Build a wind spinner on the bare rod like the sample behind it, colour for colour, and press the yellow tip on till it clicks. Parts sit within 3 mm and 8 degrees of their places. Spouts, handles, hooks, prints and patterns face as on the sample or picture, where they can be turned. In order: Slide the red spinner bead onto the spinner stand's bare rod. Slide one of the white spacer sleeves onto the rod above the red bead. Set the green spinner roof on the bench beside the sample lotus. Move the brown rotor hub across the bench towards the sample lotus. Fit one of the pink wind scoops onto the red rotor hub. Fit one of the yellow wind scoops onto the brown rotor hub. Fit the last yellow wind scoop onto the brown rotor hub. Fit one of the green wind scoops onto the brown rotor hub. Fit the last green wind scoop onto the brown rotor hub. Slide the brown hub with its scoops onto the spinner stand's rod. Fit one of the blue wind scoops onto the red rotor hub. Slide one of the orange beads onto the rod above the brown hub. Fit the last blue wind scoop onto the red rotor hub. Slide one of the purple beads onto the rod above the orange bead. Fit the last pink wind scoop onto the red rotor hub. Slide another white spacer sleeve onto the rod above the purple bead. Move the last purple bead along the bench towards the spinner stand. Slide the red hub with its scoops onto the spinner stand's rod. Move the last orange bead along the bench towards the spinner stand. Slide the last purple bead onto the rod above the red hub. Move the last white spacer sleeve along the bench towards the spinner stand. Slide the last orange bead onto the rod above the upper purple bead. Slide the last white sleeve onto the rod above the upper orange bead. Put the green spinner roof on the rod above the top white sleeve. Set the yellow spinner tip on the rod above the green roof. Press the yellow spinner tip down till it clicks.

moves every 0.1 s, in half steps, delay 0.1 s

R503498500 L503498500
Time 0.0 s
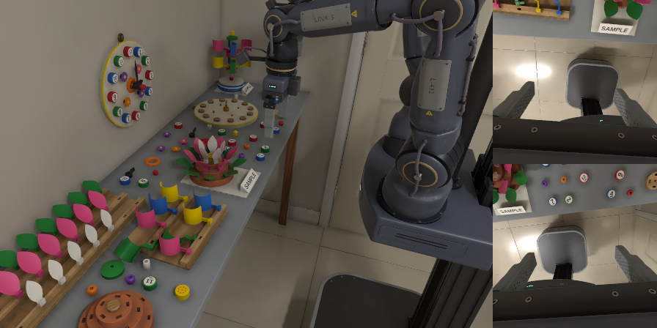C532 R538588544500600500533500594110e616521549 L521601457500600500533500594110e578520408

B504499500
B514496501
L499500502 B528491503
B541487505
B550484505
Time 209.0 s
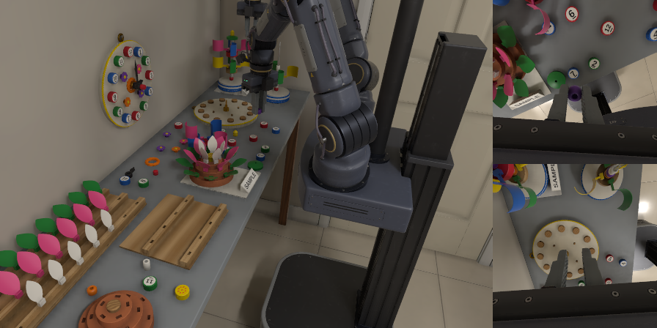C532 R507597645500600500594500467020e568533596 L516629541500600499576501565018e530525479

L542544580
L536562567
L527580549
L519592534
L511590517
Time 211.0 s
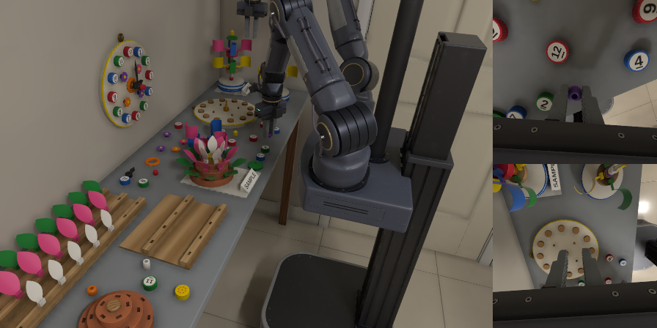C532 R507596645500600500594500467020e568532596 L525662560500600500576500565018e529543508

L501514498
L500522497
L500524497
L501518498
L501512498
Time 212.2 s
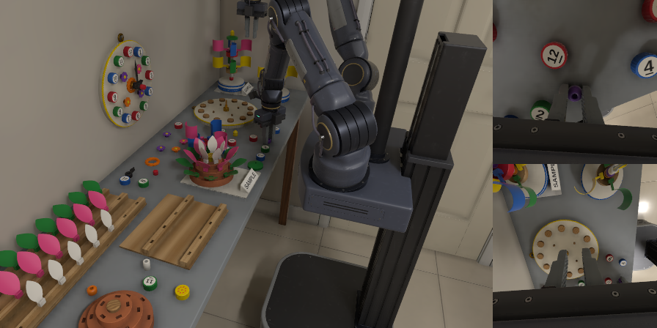C532 R507596645500600500594500467020e568532596 L525668560500600500576500565019e529547511

hold
hold
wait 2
R496502489500500500540 L500488497
R490508478500502500500 L500472497
R479518459500504500500 L501450498
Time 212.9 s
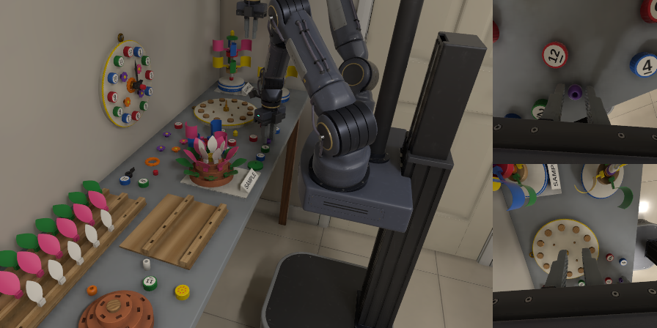C532 R505597643500600500594500466020e568532595 L525665560500600500576500565028e529545510

R471528444500504500500 L503428497
R464536428500506500500 L499408492
R458538420500508500500 L494400485500498500500
R455540417500508500500 L485400471500496500500
R454544414500508500500 L475406455500496500508
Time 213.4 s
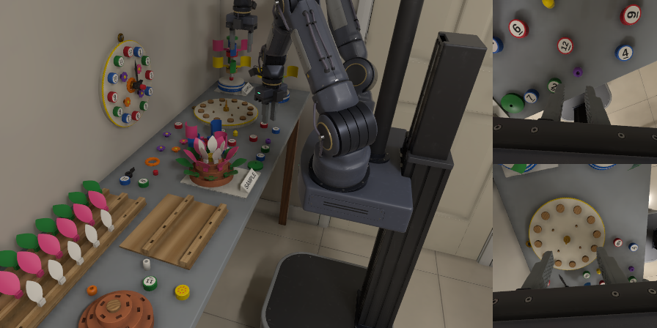C532 R494608624501600500592499460060e563531591 L523640556500600500575500566028e531532495

R454542414499508502500 L465426436500494500500
R453544413499508502500 L458442420500494500500
R453542416502508501500 L451464412498492499500
R454542414502506501500 L448480409500492500500
R456542416499506502500 L448492407500492500500
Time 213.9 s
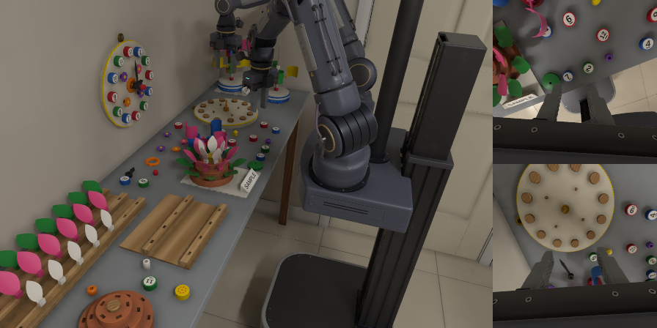C532 R481620601500600500589500454060e553533585 L511627536500600501571499571036e530524473

R454544414499508502500 L448498404500492500500
R453544416500508500500e448526475 L446500402499492502500
R453542416500508500500e447528473 L446498402499492502500
R454542414500508500500 L446498402498492499500
R454542414499508502500 L448500404498492499500
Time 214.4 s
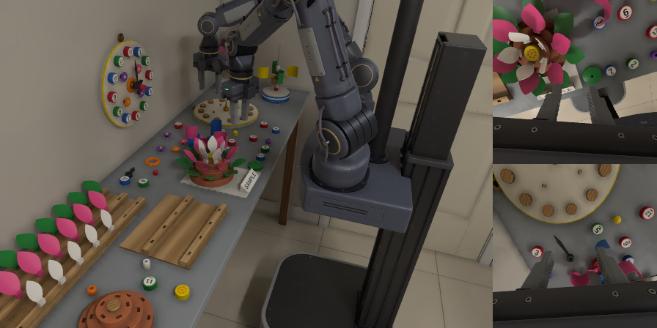C532 R468633578501600500585500447060e539540577 L496626509500600501565499576036e530521455

R455544417499508502500 L448500407499492502500
R456544421502506501500 L448498407499492502500
R464544433502506501500 L448498407500492500500
R473542448499504502500 L448498407500490500500
R485536471499502502500 L448498407499492502500
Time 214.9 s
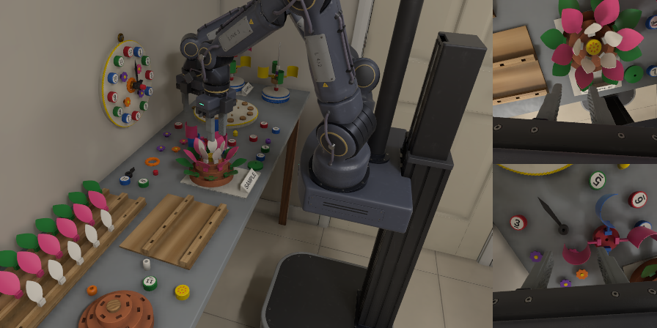C532 R457645558500600500582500442060e526550566 L481627483501600501559499581036e531522444

R495526490 L447498408499492502500
R501512498 L450500408499492502500
L450500408499492502500
L448498407500492500500
L447498408500492500500
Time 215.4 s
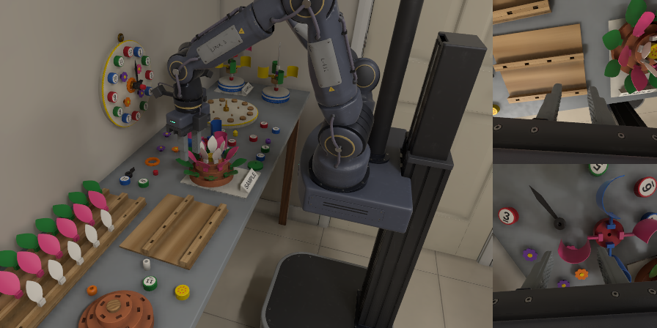C532 R456649557500600500581500442060e524551565 L466627457500600501553499585036e528524438

L446498405497490500500
L446498405497490500500
L448498409500492500500
L448498407499492502500
L448498407499492502500
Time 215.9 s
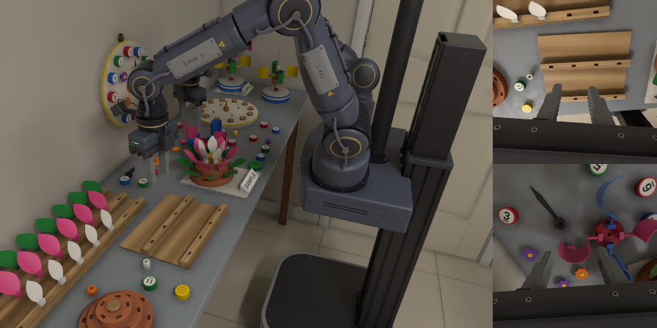C532 R456649557500600500581500442060e524551565 L450627431501600500545500589036e519530434

L448500409499492502500
L448500407499492502500
L450502408500492500500
L448512407500492500500
L450526413499492502500
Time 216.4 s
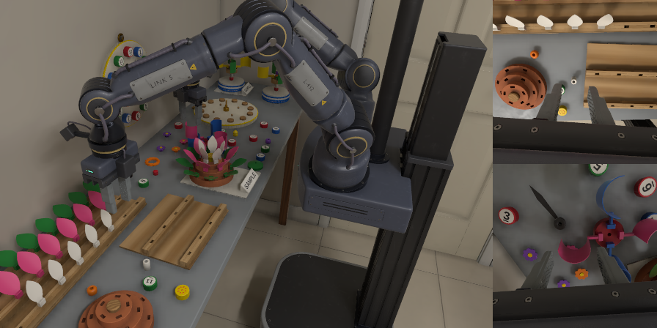C532 R456649557500600500581500442060e525551565 L435628405501600500538499592036e505543427

L456546421499492502500
L463564432499494502500
L473580451499496502500
L481592466499496502500
L490588484
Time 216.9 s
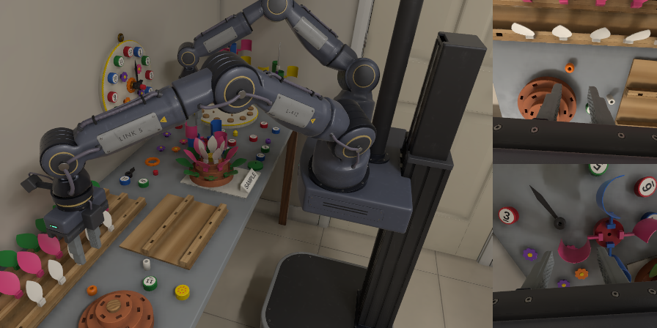C532 R456649557500600500581500442060e525551565 L426648388501600500533499594036e493565419

L497578495
L500552500
L502532501
L503512503
L504502501
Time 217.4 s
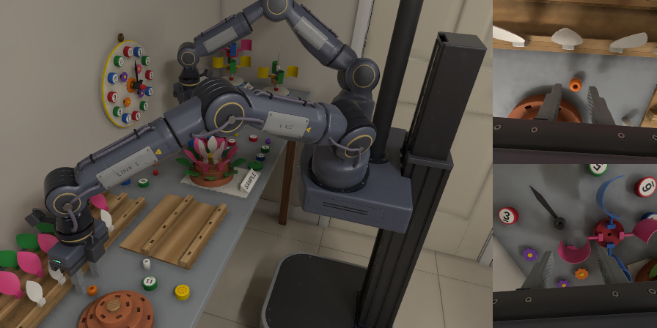C532 R456649557500600500581500442060e525551565 L425661387501600500533500594036e491572418

hold
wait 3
R503500505 L502496504
L503496505
hold
hold
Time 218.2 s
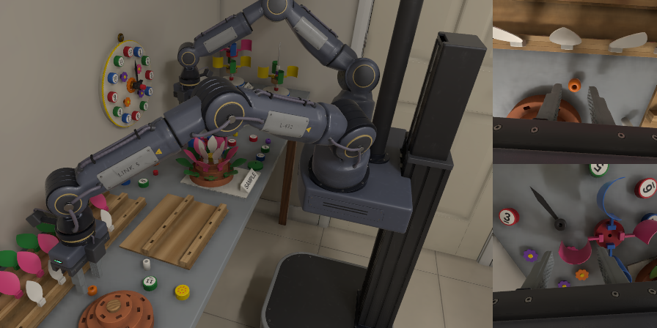C532 R456649557500600500581500442060e525551565 L425661388501600500533500594036e491572418

hold
R503510503
R504522501
R504532501
R504534501
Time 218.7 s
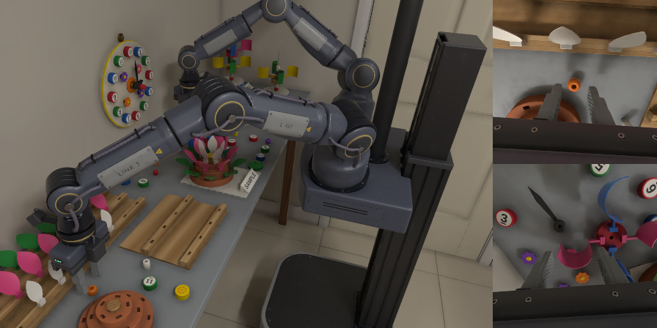C532 R456653557500600500581500442060e523553565 L425661388501600500533500594036e491572418

R503532503
R503524503
R502514501
hold
hold
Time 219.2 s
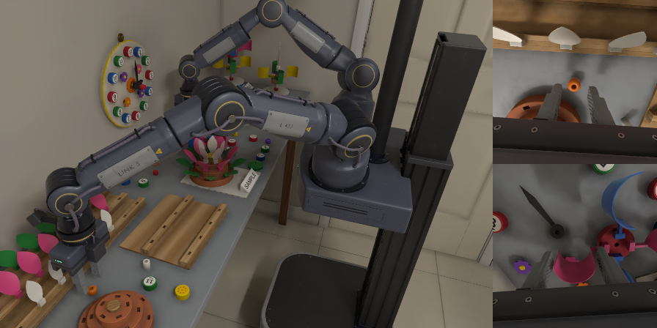C532 R456659557500600500581500442060e521556565 L425661388501600500533500594036e491572418

R503498500500500500460
R503498500500500500460
R503498503500500500460
R503498503500500500460
R502498501500500500490
R503498500500500500490
R503498500500500500490
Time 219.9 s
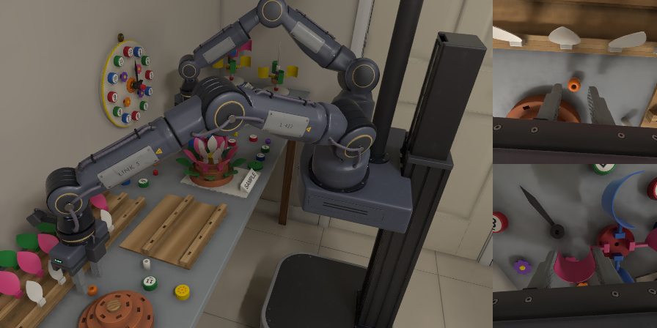C532 R456659557500600500581500442049e521556565 L425661388501600500533500594036e491572418

hold
hold
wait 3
R503488503
R503474503e507494511
R502458501e512486510
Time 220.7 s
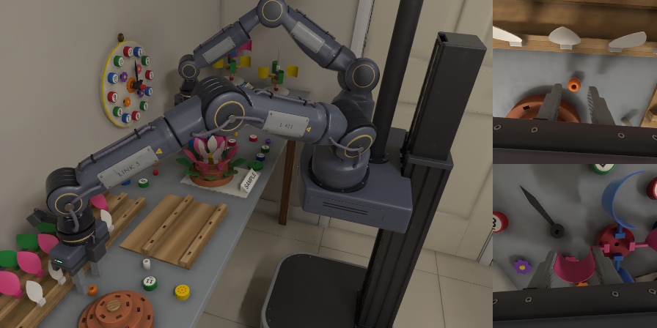C532 R457657557500600500581500442049e522555565 L425661388501600500533500594036e491572418

R505444504e517478504
R511424512498498499500e526466506
R519414524498496499500
R529416543500492500500
R541426560500490500500
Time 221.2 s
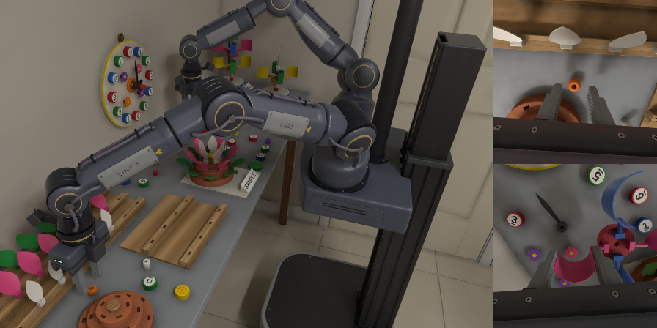C532 R459639561500600500583500444049e531544569 L425661388501600500533500594036e491572418

R549442575500490500500
R551456579500488500500
R555460583500488500500
R555460583500488500500
R554460582501488498500
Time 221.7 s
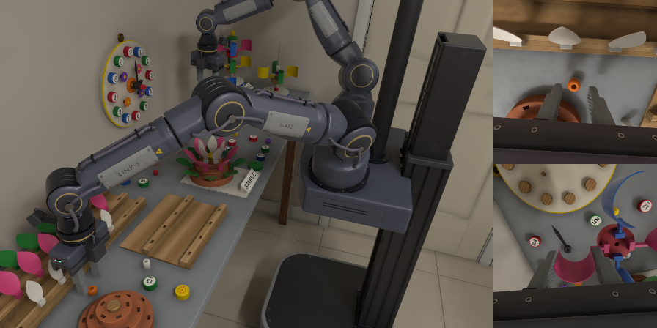C532 R472625582499600500588501453049e547535579 L425661388501600500533500594036e491572418

R555460583500488497500
R555460583498488499500
R554460582500488500500
R555460583500486500500e546490529
R554462579500488500500e541494526
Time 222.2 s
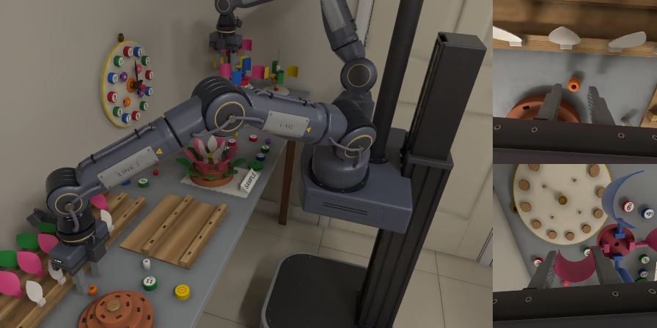C532 R487614605500600500593500464049e561530587 L425661388501600500533500594036e491572418

R555460583500488500500
R555460583500488500500
R554460585501488498500
R554460582501488498500
R554460579500488500500
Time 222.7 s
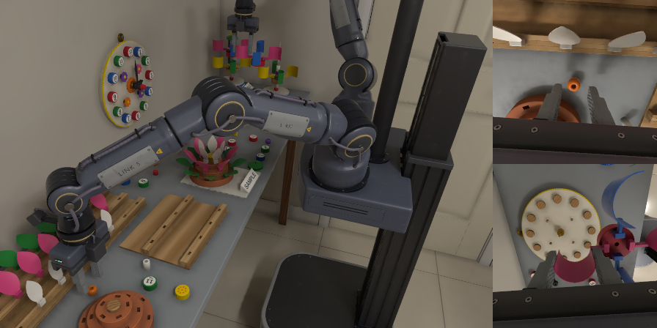C532 R501603627500600500597500476049e570529591 L425661388501600500533500594036e491572418

R555462580500488500500
R555462583500488500500
R554460582500486500500
R554460582500486500500
R554462579501488498500
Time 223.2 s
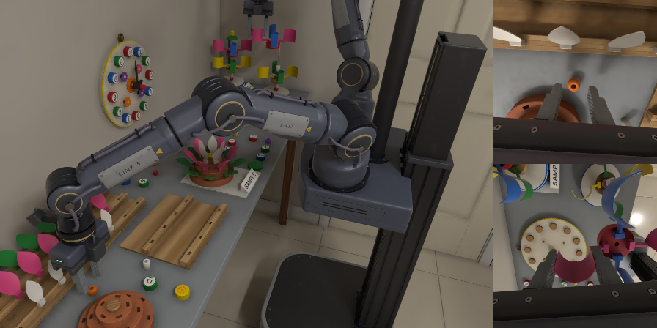C532 R516593650500600499599500488049e573532597 L425661388501600500533500594036e491572418

R549466572501490498500
R539472559502492501500
R527482539500494500500
R518488523501496498500
R509494511
